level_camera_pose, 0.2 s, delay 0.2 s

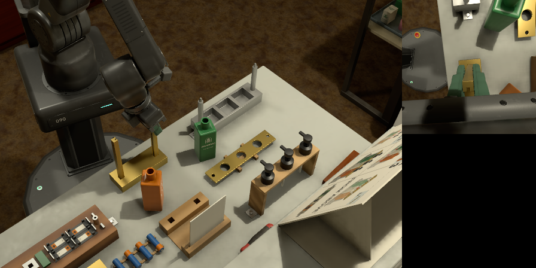R -111 1003 861, 23 95 20, 65 0 -76, 12. Camera 1128, 0 77 64, 100 0 0
R472751465523595520565500424012

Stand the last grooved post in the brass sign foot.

R472752465523595520566500424034
